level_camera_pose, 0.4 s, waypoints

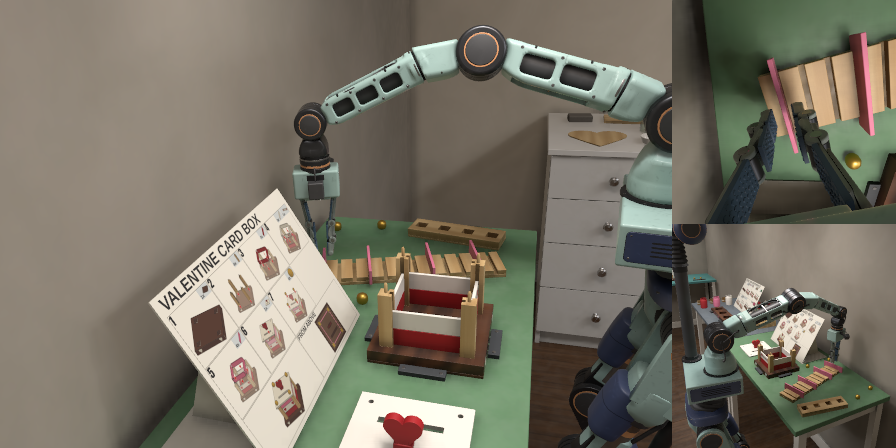R -65 566 1182, 1 100 0, 100 -1 -1, 21. Base. Camera 1464, -2 40 92, 100 6 0
R484642546501600500600499499021 B500500500

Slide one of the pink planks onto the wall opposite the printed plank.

R484650545501600500600499499021
